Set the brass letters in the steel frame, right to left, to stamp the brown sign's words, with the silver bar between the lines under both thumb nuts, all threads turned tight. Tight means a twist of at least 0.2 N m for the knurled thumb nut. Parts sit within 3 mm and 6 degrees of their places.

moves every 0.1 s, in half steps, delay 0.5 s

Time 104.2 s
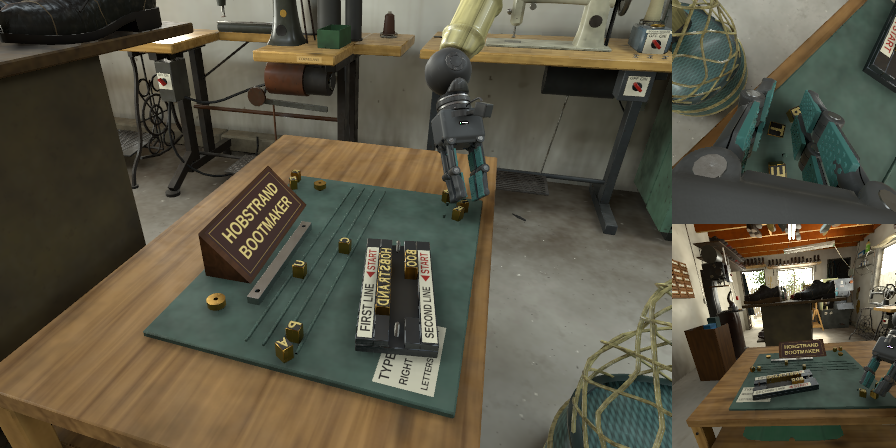C531 R560594439513577437402500480029e612471545

hold
hold
hold
R501500498500500500494
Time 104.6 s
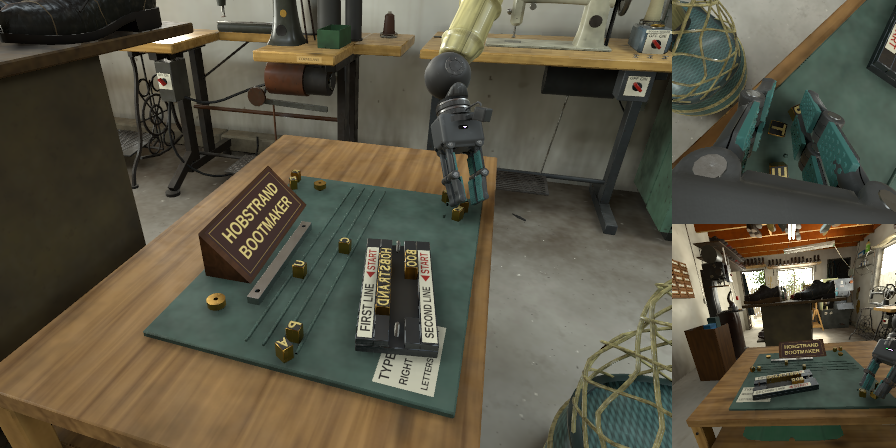C531 R560595439513577437402500480029e611472545

hold
hold
R500500500
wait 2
R500484500
R499468498
R494454486
R484450469500504500500
R468458443500508500500
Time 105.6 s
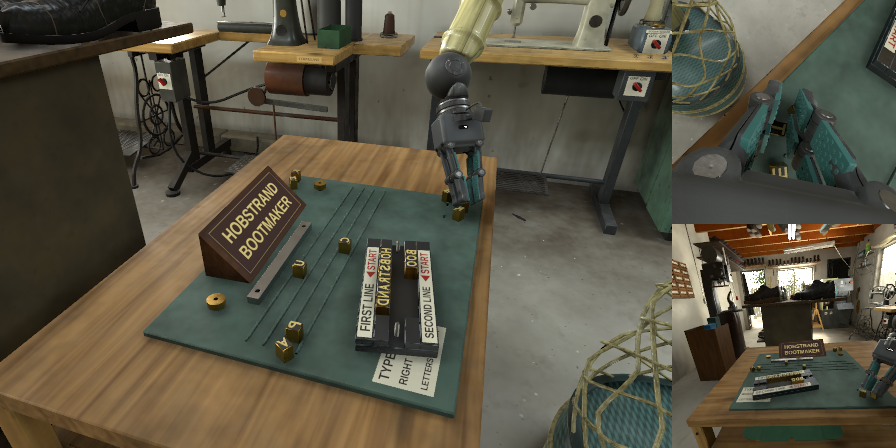C531 R560595439512577437402500481017e611472545

R455470421500512500500
R445486404500514500500e433488434
R442496395498516501500
R440500394498516501500
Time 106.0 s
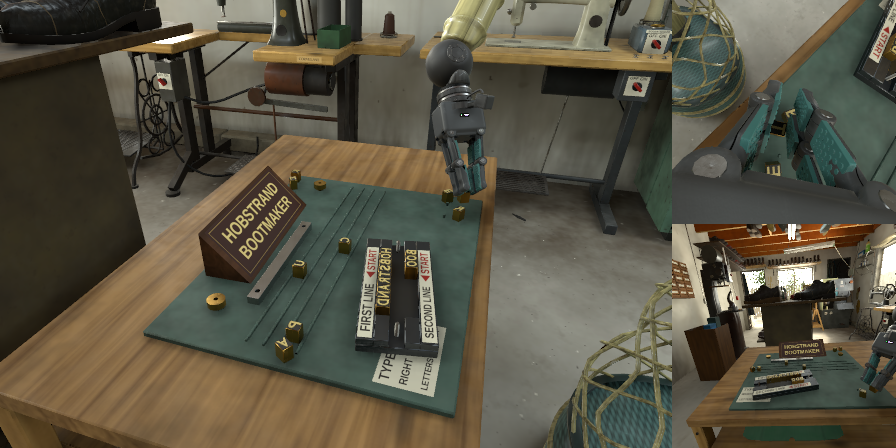C531 R559588437512577437402500482017e613468545

R440500392499516502500
R438500392499516502500
R440502394499516502500
R442506401498516499500e444504410
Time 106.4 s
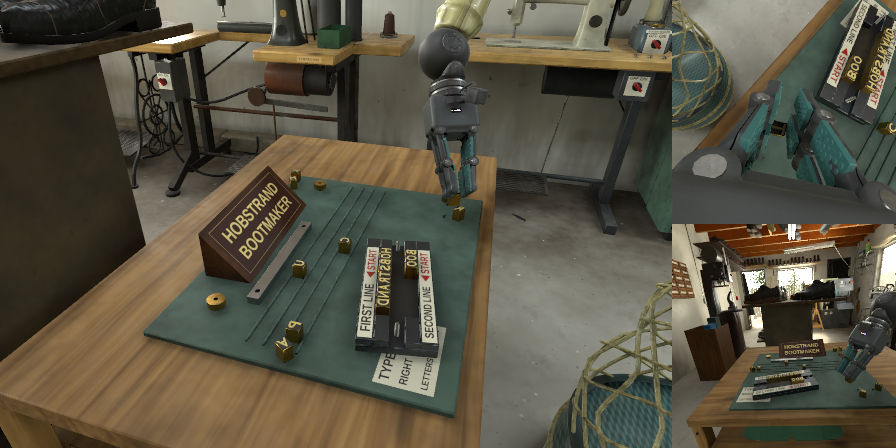C531 R547583417506577436400501492017e600462529

R450510412498516499500e451508420
R464512434499512502500e464510441
R478510459e478506461
R488506482
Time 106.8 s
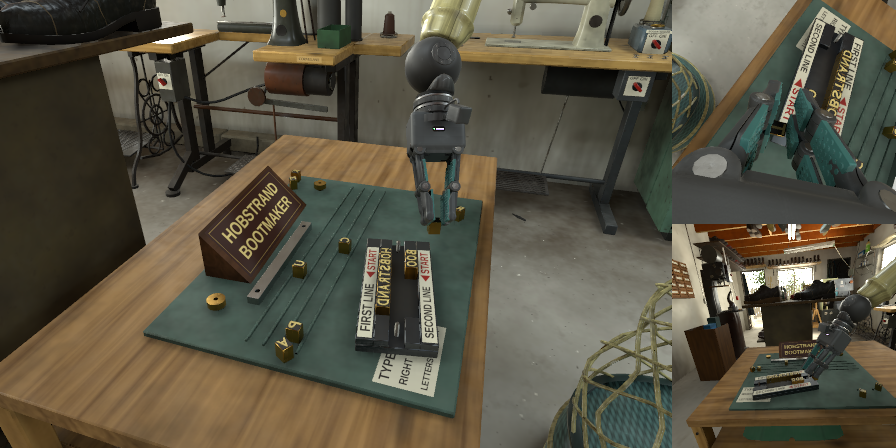C531 R536583397500577436400501501017e588460513

hold
hold
R502500501500502500500
hold
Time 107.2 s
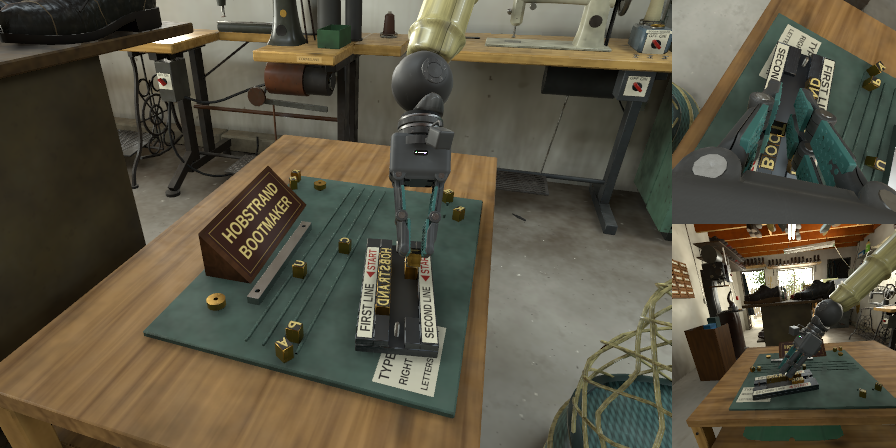C531 R527585380494577436401501510017e578461496

hold
hold
hold
hold
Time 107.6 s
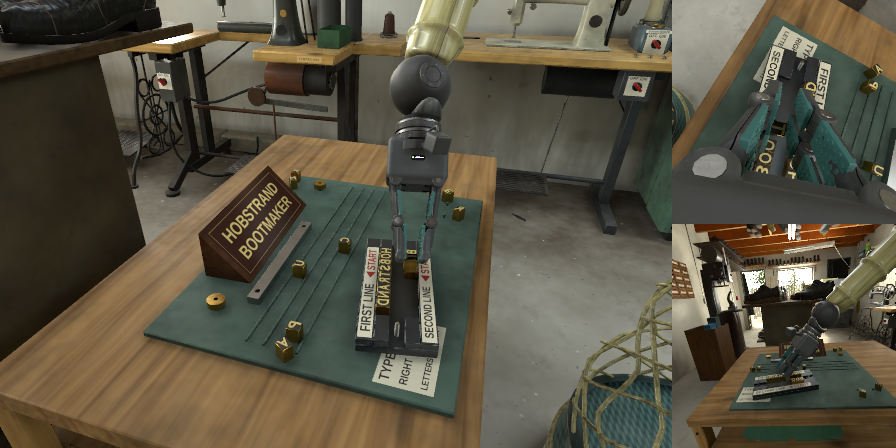C531 R526586379493577436401500511017e576461493

R499498502
hold
R500500500
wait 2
R500514500
R501526502
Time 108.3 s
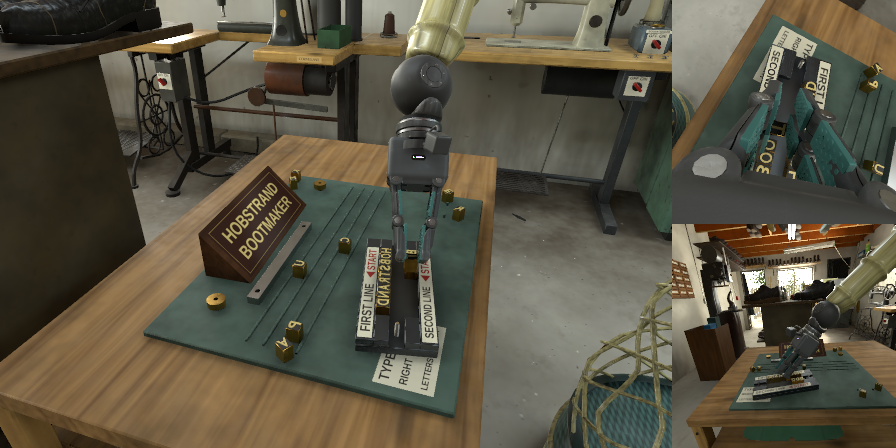C531 R526586379493577436401500512017e577461493

R502528501
R502520501
R505514504
R507508506
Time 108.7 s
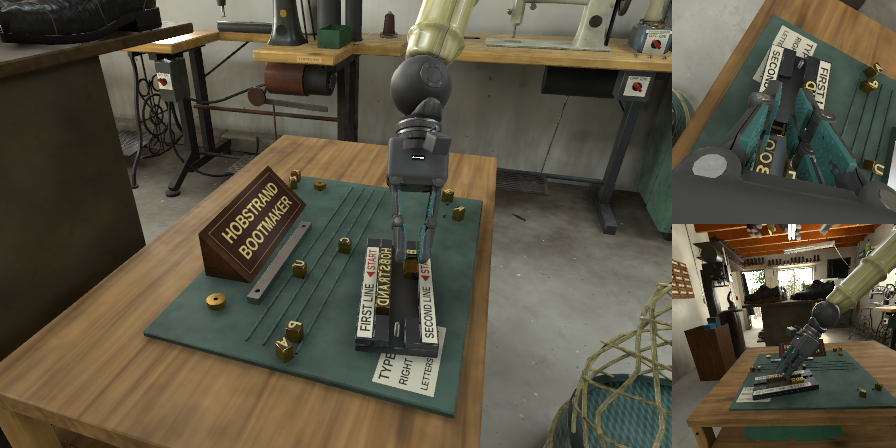C531 R526587379493577436401500511017e576462493

R505506504
R502506501
hold
hold
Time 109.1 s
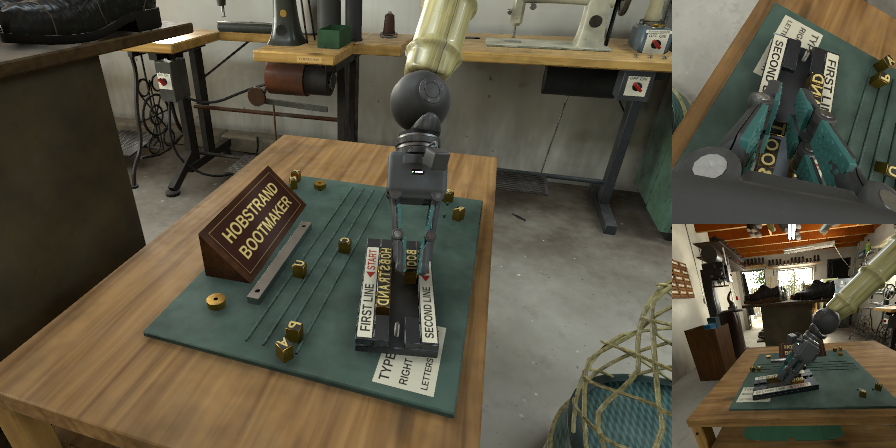C531 R526592379493577436401500511017e574465493

R500502500500498500510
R500500500500498500509
hold
hold
hold
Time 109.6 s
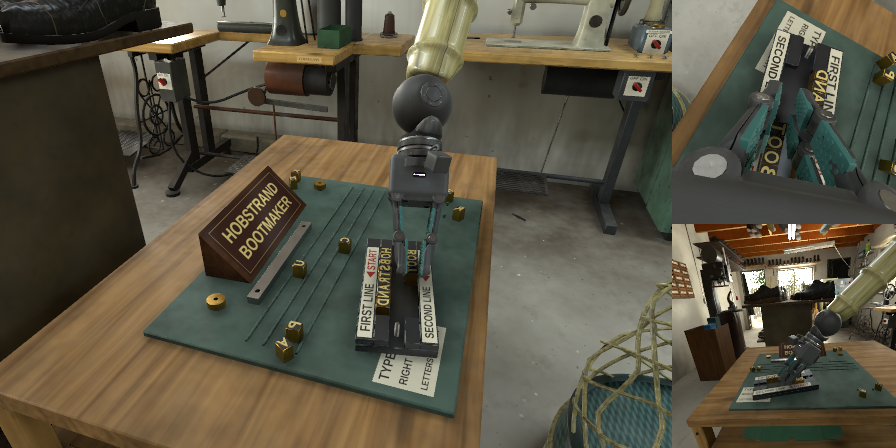C531 R527593380493576436401500512017e574466494

hold
hold
R501500498
hold
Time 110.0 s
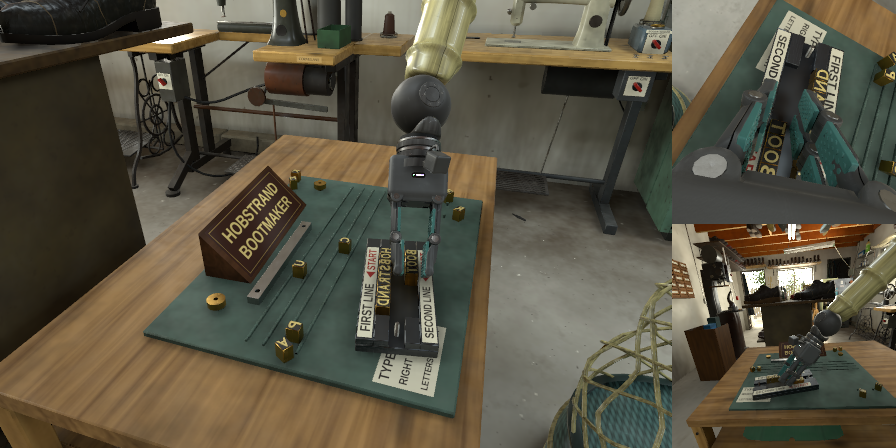C531 R527593380493576436401500511026e574466494

hold
hold
R500484500
R499470502500500500503
R495466509502496501500
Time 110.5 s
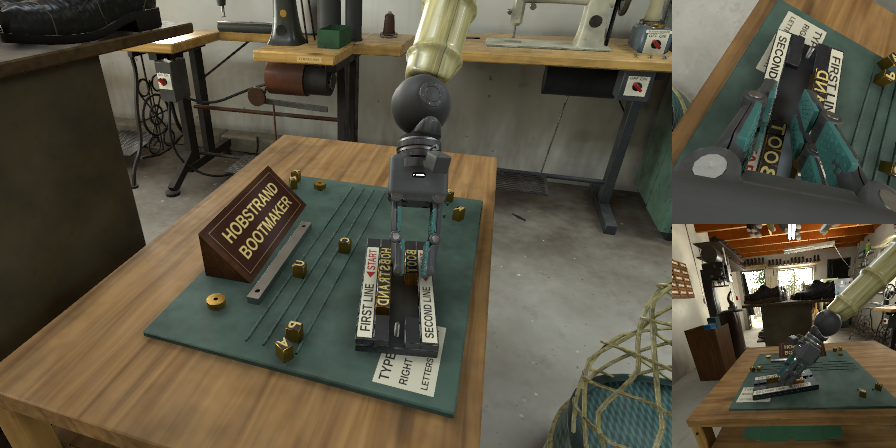C531 R527593380493576436401500511026e574466494

R488474520502488499500
R475480537502474499500
R466484557502462499500e502544552
R453488580504448501500e498558553
R443492594506438502500e489568541
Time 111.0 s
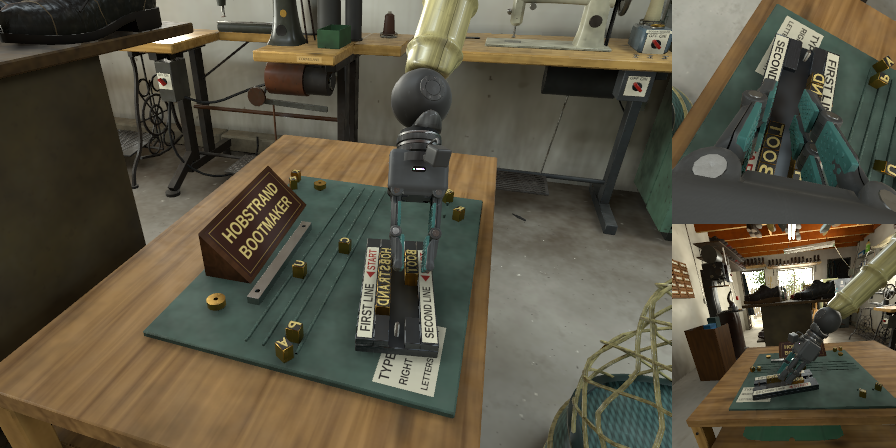C531 R527589380493577436401500510029e576463495

R439496601506434502500
R438500605506430502500
R438502605506430502500
R438502603507430504500
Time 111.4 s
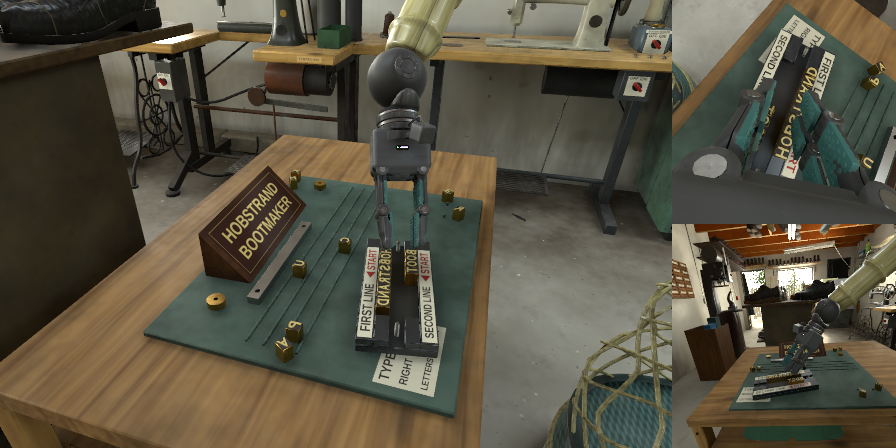C531 R522585388505578437400500493029e577466501

R440500604507428506500e465544459
R442500604505428505500e468542458
R442502604505430505500e469538454
R440502604505430505500e474532451
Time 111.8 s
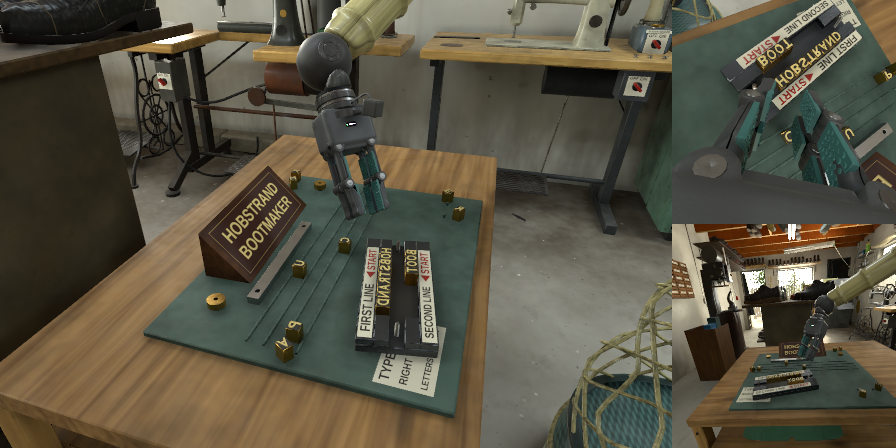C531 R508583412534580451418500442029e572483505

R443508603504430507500e475532456
R446514599504432507500e480528461
R453522587503442505500e483532471
R463526569503454505500
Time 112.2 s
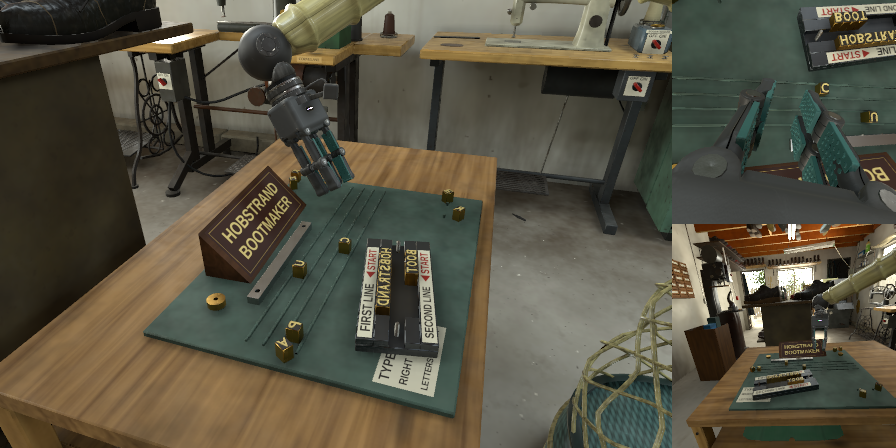C531 R495583436550583476458499409029e566491497

R473526546501468504500
R484520529501478502500
R491510512
R497504503501496502500
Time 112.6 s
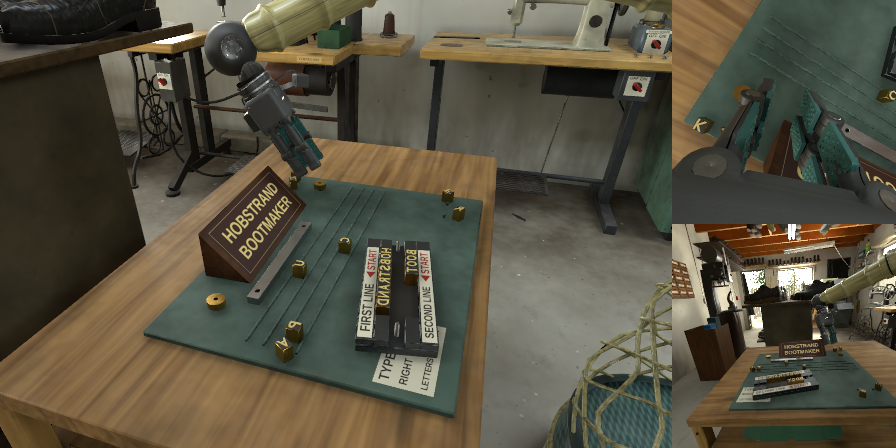C531 R483586457552585503506499400029e562499489

hold
hold
R498504501500504500494
R497508503500508500500
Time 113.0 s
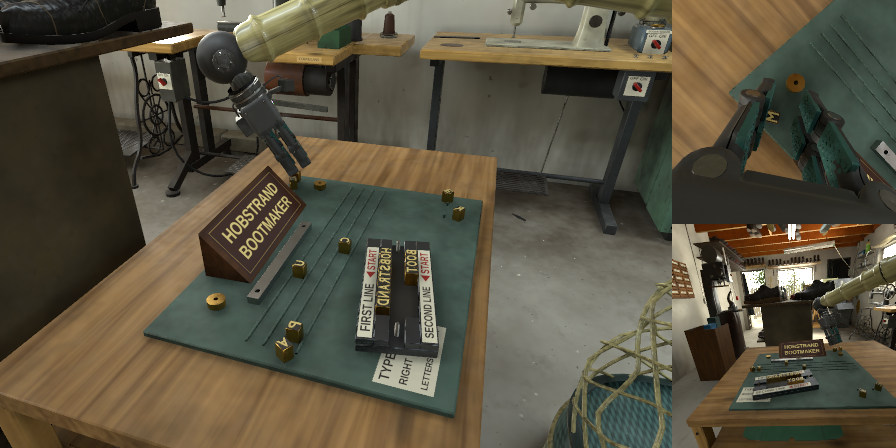C531 R478590467549586513527499404029e560502487

R499512504
R501512502
R501514498
R501516498
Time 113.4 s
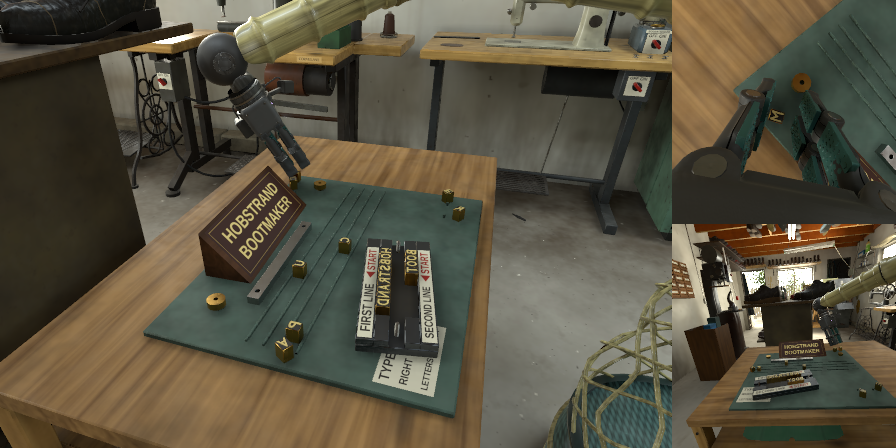C531 R477591467548587514527500404029e560502487

R500516500
R500510500
R500504500
hold
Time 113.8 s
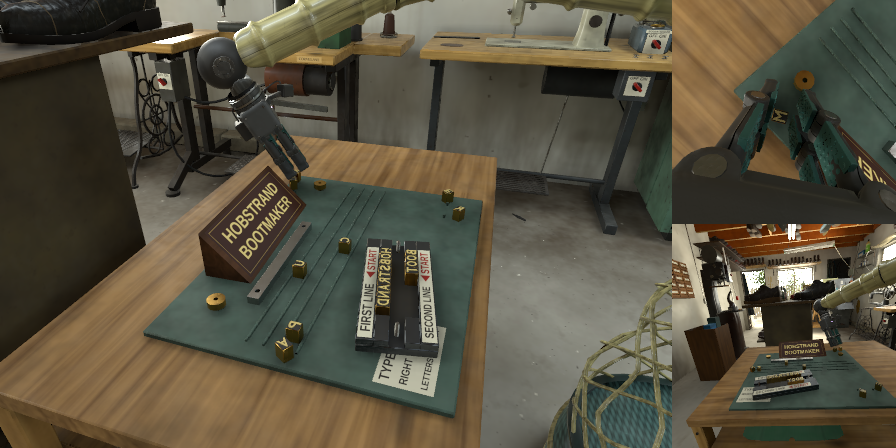C531 R477593468549587512524500403023e560504487

R500500500500500500489
hold
hold
hold
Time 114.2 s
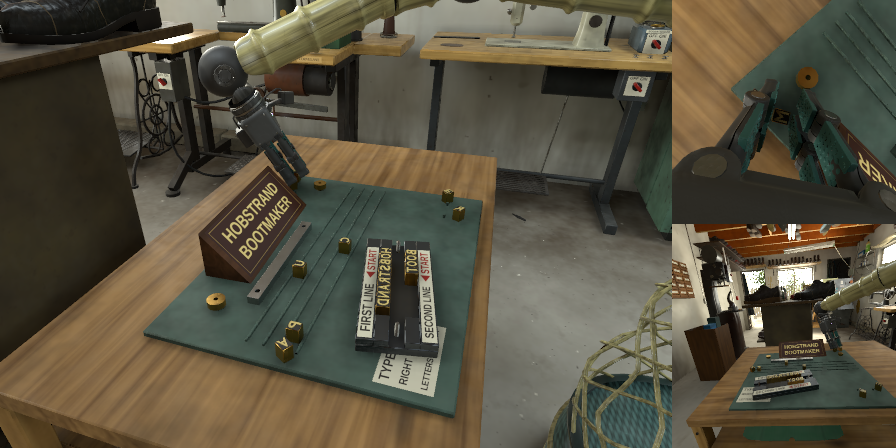C531 R477596467549586512524500403023e560505487

hold
R501498498500500500494
hold
hold
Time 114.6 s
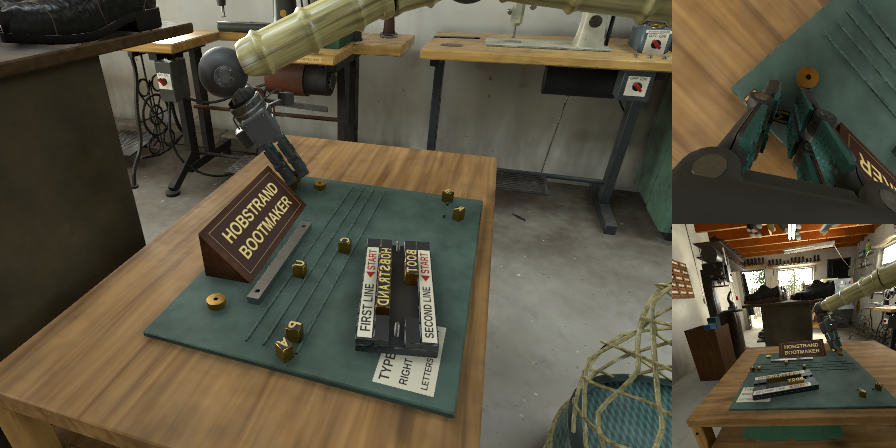C531 R477596467549586512524500403017e560505487

R500500500
R500498500
R500484500
R501468498
R505460491500496500500
R512460478500492500500e507470506
R524464459501484498500
R533468441501478498500
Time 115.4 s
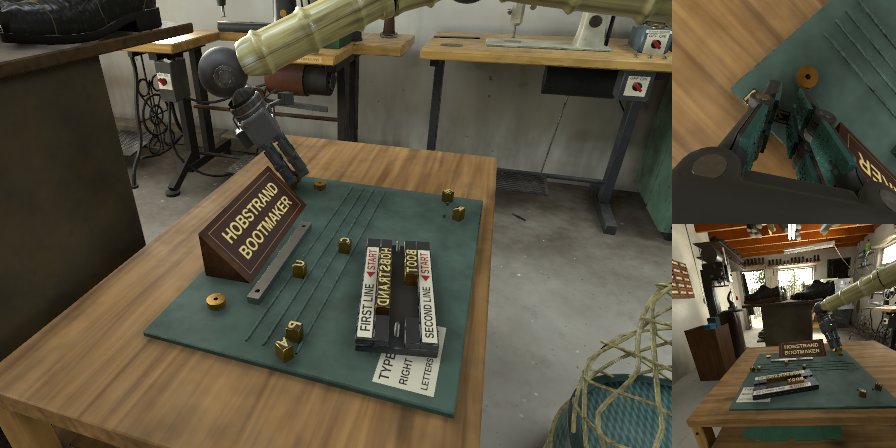C531 R477595467549586512524500403017e560505487

R544478417500468500500
R552486400498462499500e505452481
R558492394498458499500e502460476
R559498390500458500500e499464465
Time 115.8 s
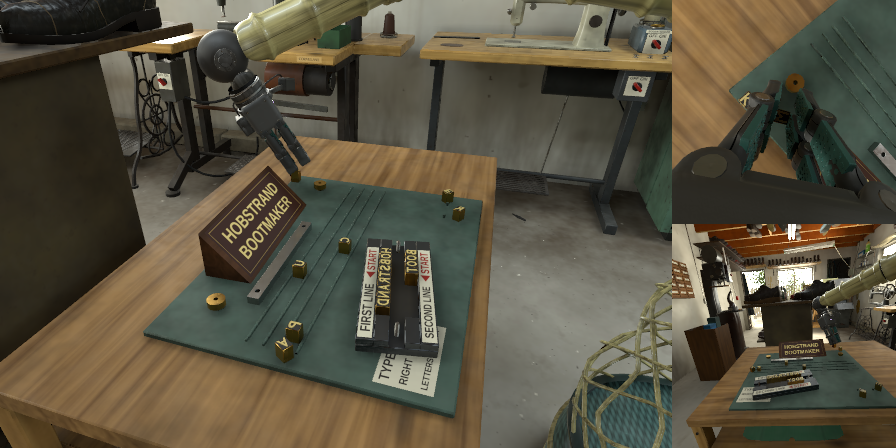C531 R479588464548587514528500404017e561500488

R560500388500458500500e498468456
R558498387499458498500e497470449
R557498391499458498500e496476447
R559500392500458500500e496478445
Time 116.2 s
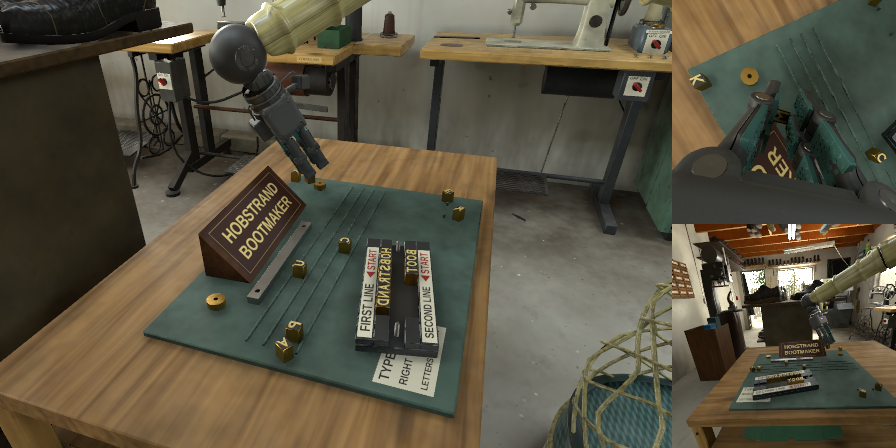C531 R490584443542587527555500416017e562487484

R559500390500458500500e498478439
R559500390498458499500e497480435
R559502392498458499500e498486433
R555506397500460500500e498492433
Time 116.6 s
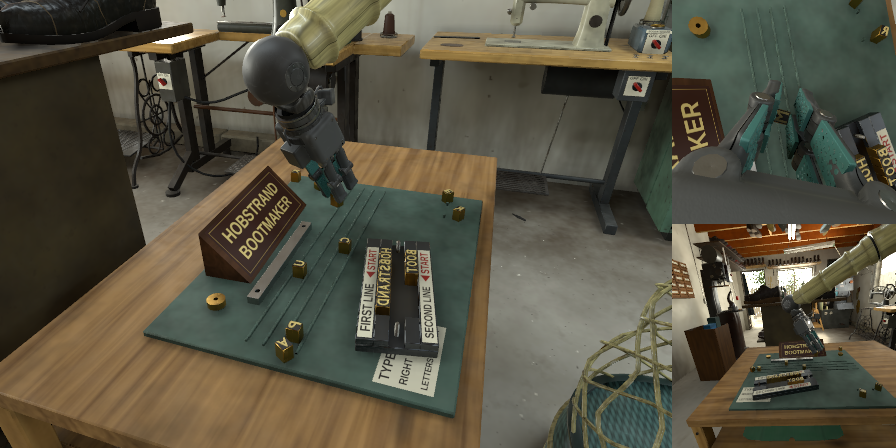C531 R503584419531586539579499438017e562480473

R547508411500466500500
R538510430498474499500
R525508453498482499500
R516506471500488500500
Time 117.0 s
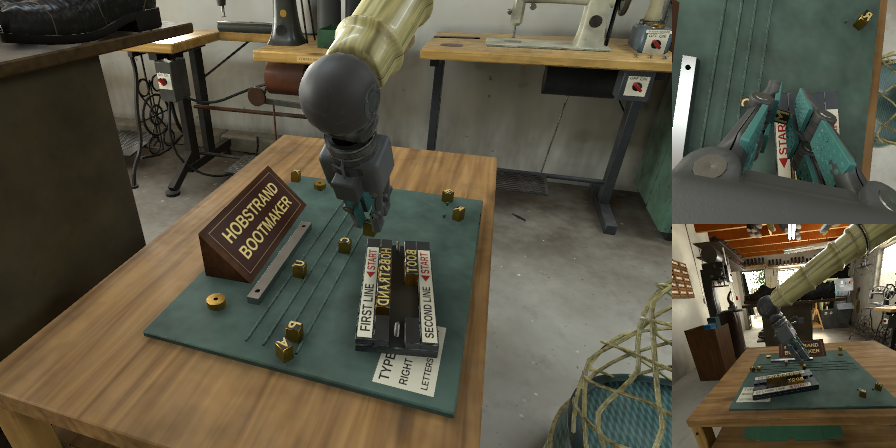C531 R516584396517587547594500466017e561476459

R508504488
hold
hold
hold
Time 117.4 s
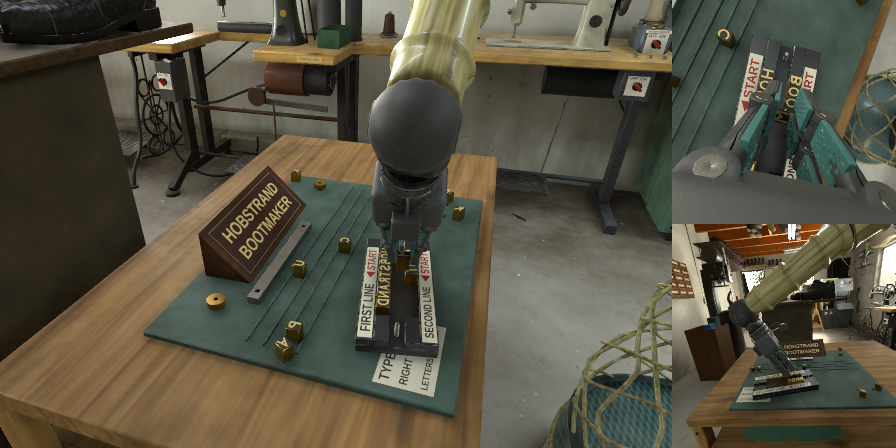C531 R525586380507587549599500487017e561475448

R500512500e495514503
R499526502501500498500
R501530502
R502520501
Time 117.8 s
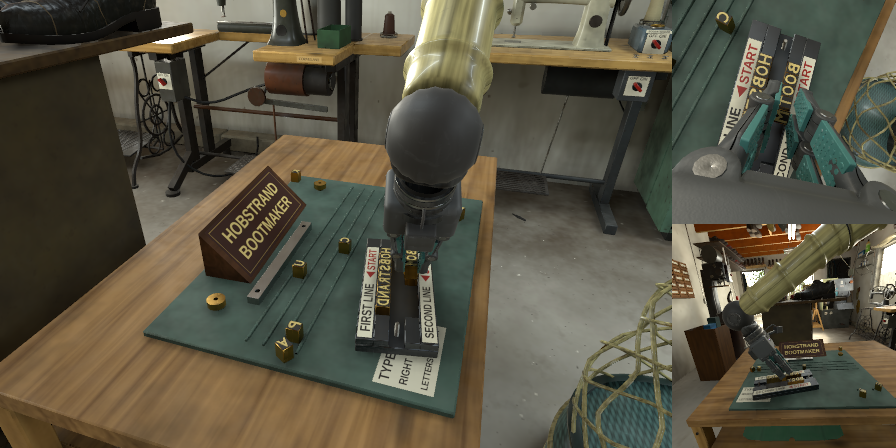C531 R526586378506587550599500489017e561475446

R506512502
R507508504
R505506505
R502506501
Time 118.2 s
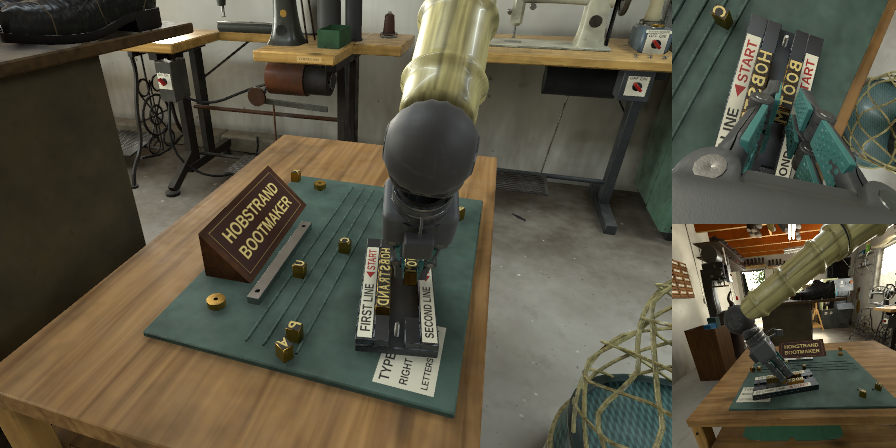C531 R526591379507586550599499489017e560478446

hold
hold
R500502500500500500510
R500500500500500500509
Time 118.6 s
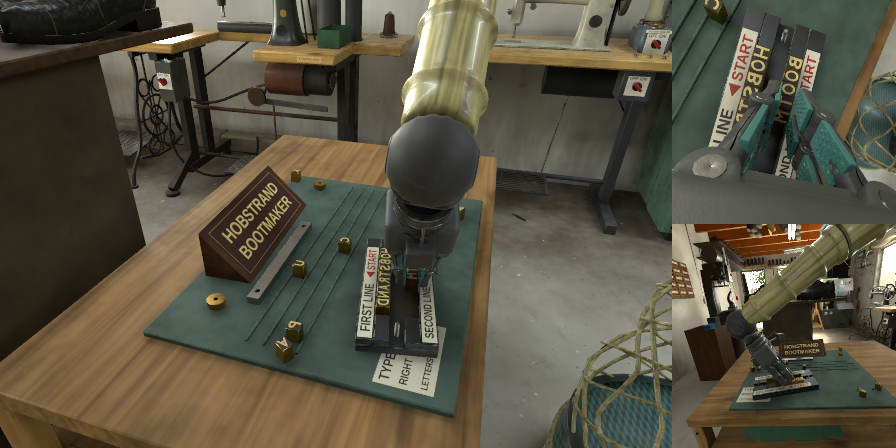C531 R526593379506586550599499489017e560479446

hold
hold
hold
hold
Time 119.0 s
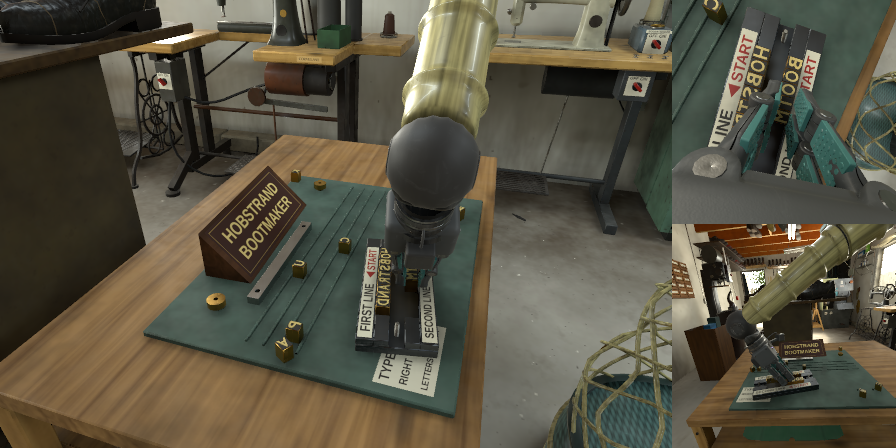C531 R526593379506586550599499489017e560479446

hold
R500484500
R498470499500498500503e504486509
R493464494500490500500
R487468488498476499500
R470474479500452500500e508482492
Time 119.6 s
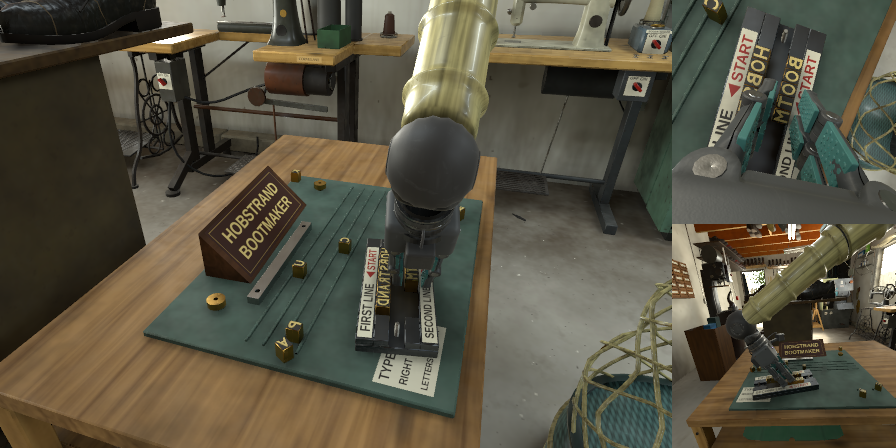C531 R526593379506586550599499489026e560479446

R457480469500428500500e507486489
R444490462500410500500e506488493
R437494456500400500500e505488505
R436498453500394500500e502492521
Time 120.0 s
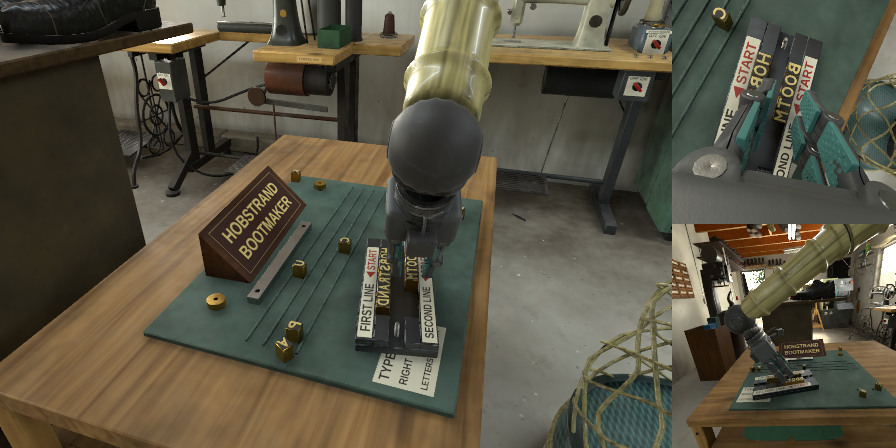C531 R525587379503586550600499494029e561475446

R434500455498392501500e500500539
R435502455498390501500e498506553
R435500455498392499500e495518565
R441500459498400499500e496516553
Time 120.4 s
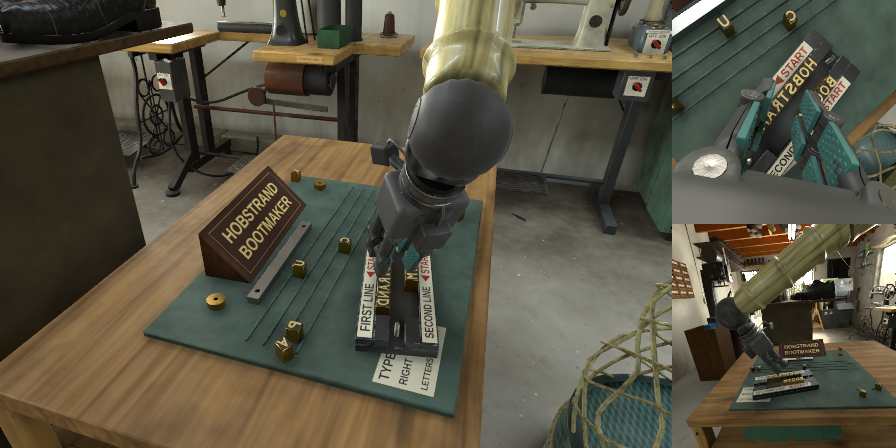C531 R515584372477587544588499548029e563472445

R446504462498408501500e506488522
R451508466498418501500e507486506
R457514467498428501500e493524519
R459524474498436501500e480560534
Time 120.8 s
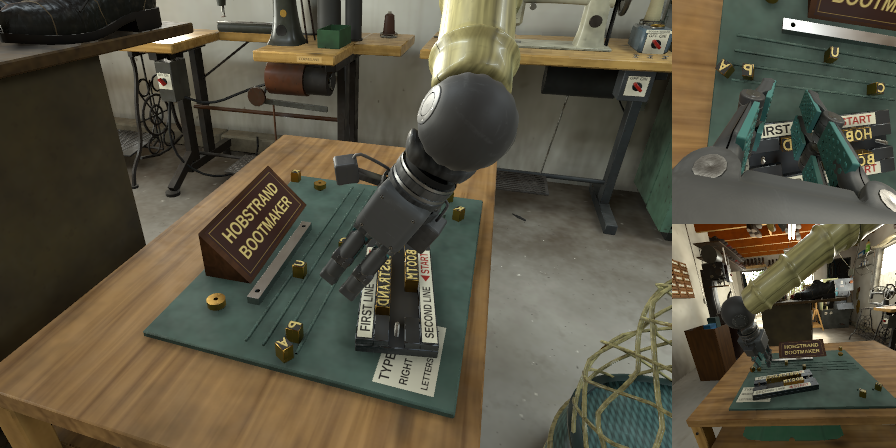C531 R501584362453587514527499596029e562474454

R469528483498450499500e480568536
R481524486498466499500
R489514493498482499500
hold
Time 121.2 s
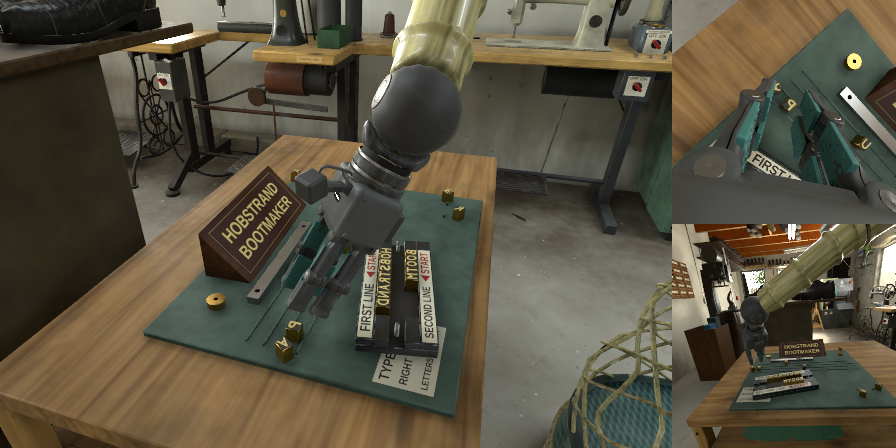C531 R492585354454587486469499595029e563473457

hold
hold
R500506500499500502495
R500512500
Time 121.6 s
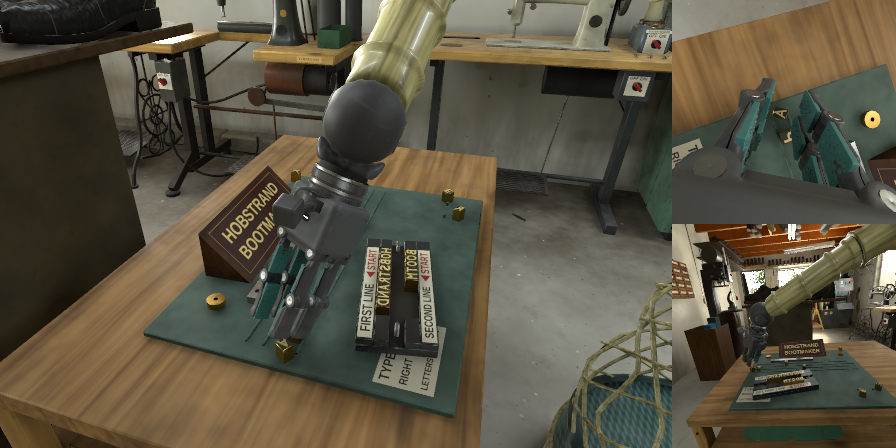C531 R485590350463587468435500576029e558486463

R501512498
R501512498
R500514500
R499516502
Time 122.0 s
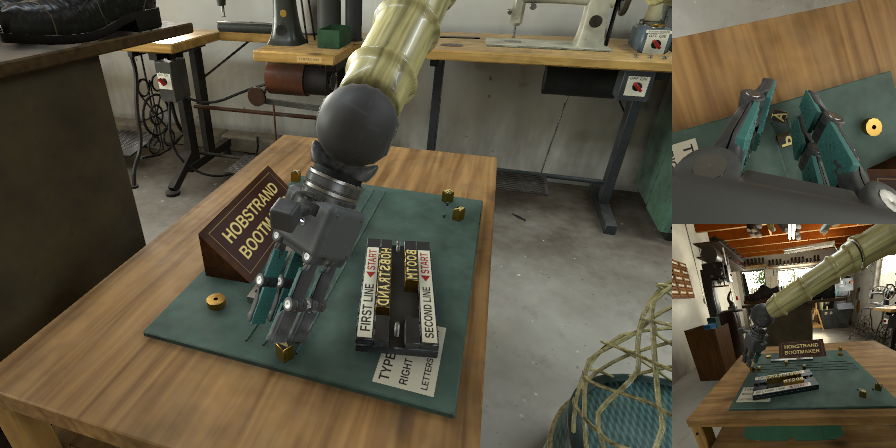C531 R485590350463587467434501575029e558487463

R499514502
R500512500
hold
hold
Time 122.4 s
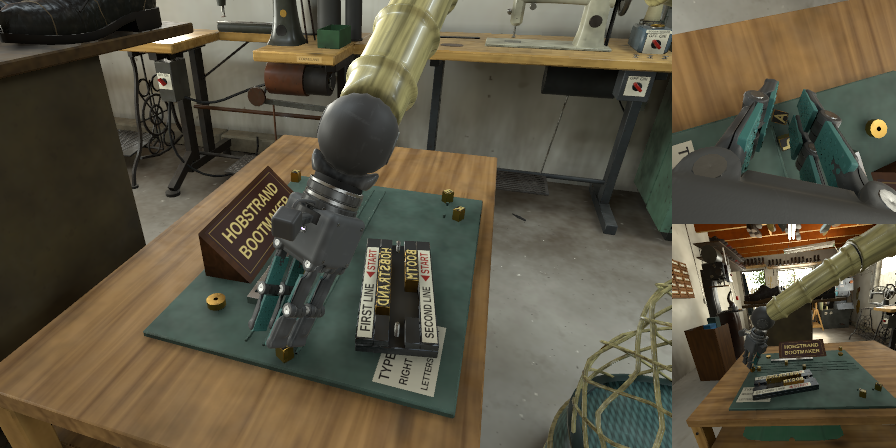C531 R485593349463587467434500575024e558487462

R500500500500500500488
hold
hold
hold
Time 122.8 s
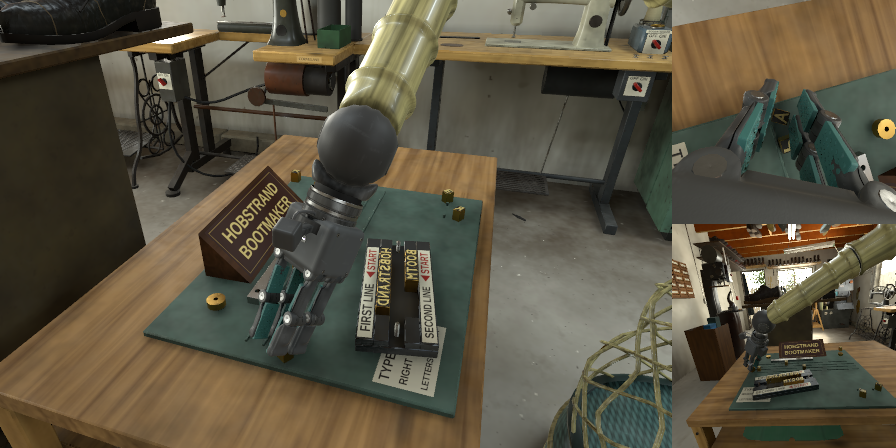C531 R485596350463587467434500575024e558489461

R500500500500500500494
hold
hold
R500484500
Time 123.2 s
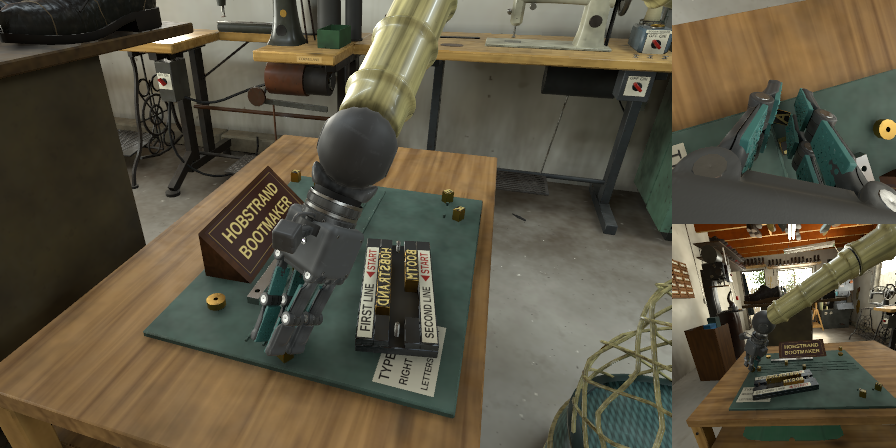C531 R484596350463587467434500575017e558489461

R502468501500502500500e505482505
R507456504500512500500e510464501
R514454508500524500500e515446490
R525462513502540501500e520434474
R532472519502554501500e518442472
R539482523500564500500e509474484
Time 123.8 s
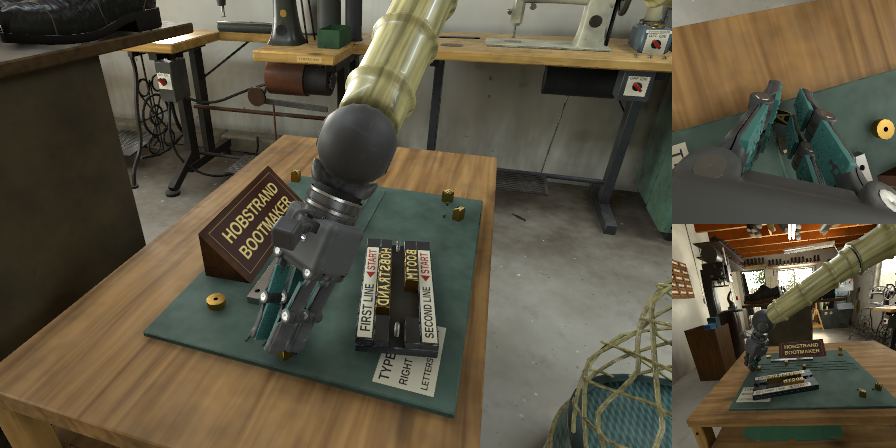C531 R484594350463587467434500576017e558488462

R545492527500576500500e495510495
R547498532500584500500e496508478
R553500533500594500500e502490449
R561498535502602499500e503484435
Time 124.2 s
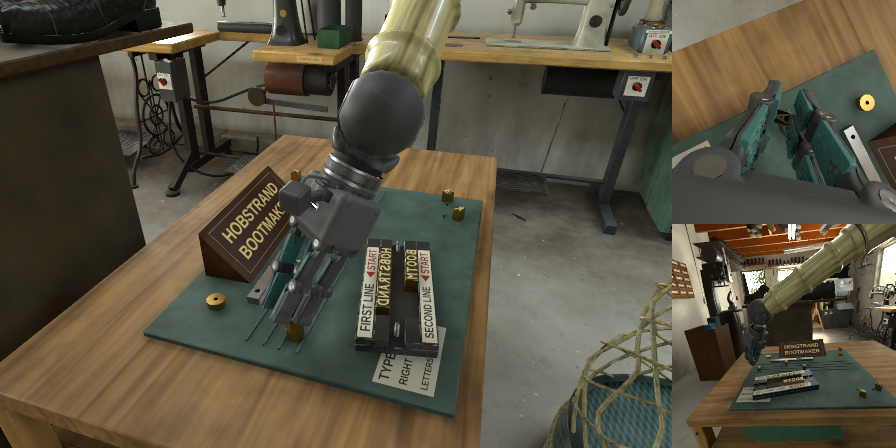C531 R489585353455587479458500591017e562475459

R565500536502608499500e501492434
R564500538502610499500e501500444
R566502539502610499500e499508458
R567502537501608498500e496512476
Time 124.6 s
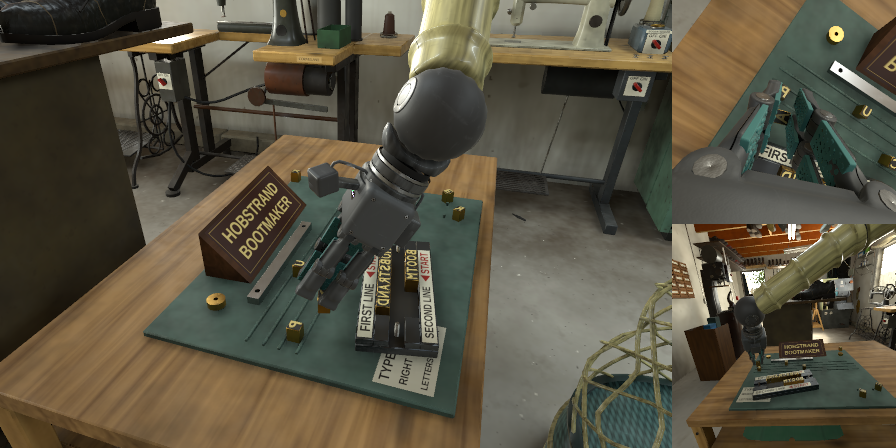C531 R499584360451587508518501598017e562474454

R559506535501598498500e494516492
R552510531501586498500e493518504
R538512521501562498500e494518509
R523510513501540498500e494514507
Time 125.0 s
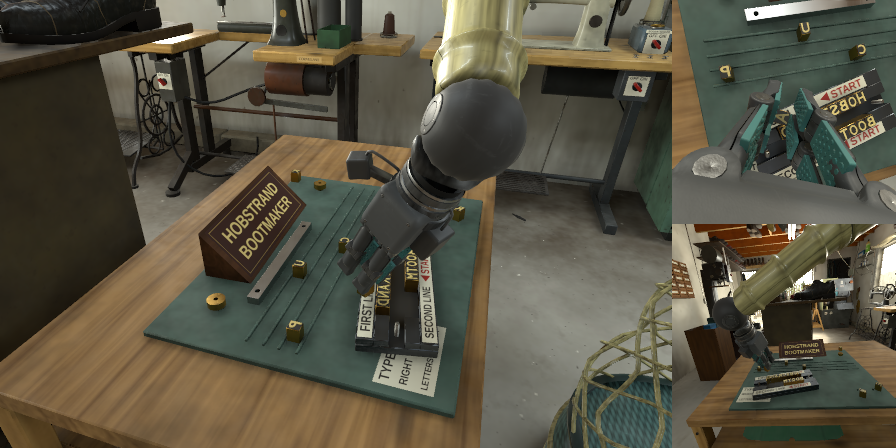C531 R513584368472587541583500556017e562473443

R513506506501520498500e496510501
R506502502500508500500e498504501
hold
R500500500
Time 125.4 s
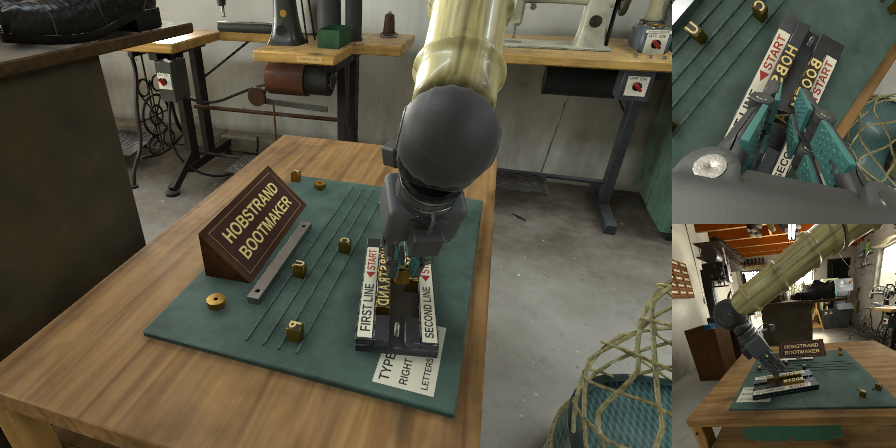C531 R524585374501587550600500498017e561476444

R500502500
R500512500
R500524500501500498500
R502528501
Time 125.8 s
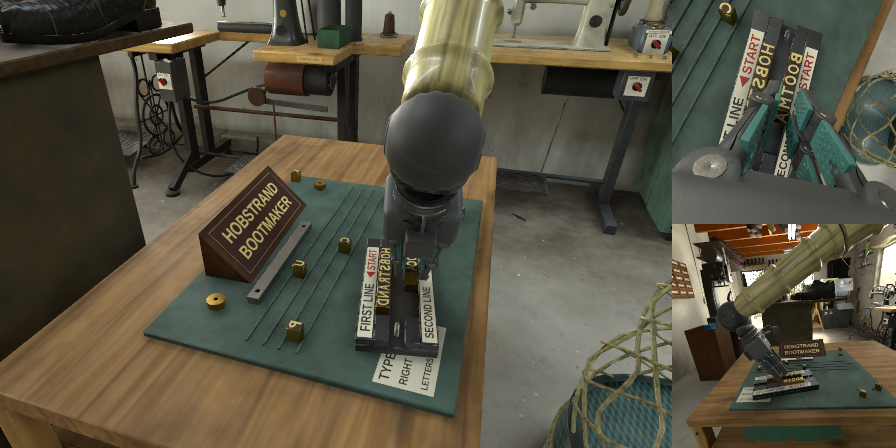C531 R525586375506586550599500488017e561477444

R502524501
R505514504
R507506506
R505504504
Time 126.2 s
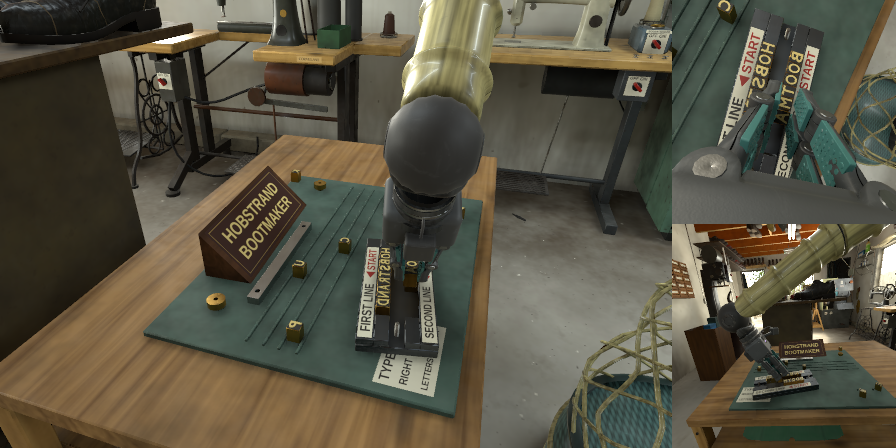C531 R525589375506586550599499488017e560479444

R502506501
hold
R502502501
hold
